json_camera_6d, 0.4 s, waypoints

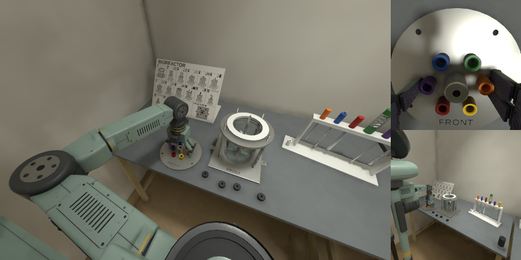R -70 95 693, 0 71 70, 93 26 -26, 99. Base. Head 22 45. Camera 1351, 0 -71 -70
{"arm": {"position": [-0.070, 0.095, 0.693], "rotation": [0.366, -0.653, 0.664, 0.931, 0.258, -0.259], "gripper": 0.099}, "base": [0.000, 0.000, 0.000], "head": [0.378, 0.778]}

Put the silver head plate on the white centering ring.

{"arm": {"position": [-0.042, -0.029, 0.598], "rotation": [0.366, -0.652, 0.664, 0.930, 0.257, -0.261], "gripper": 0.089}, "base": [0.000, 0.000, 0.000], "head": [0.378, 0.778]}
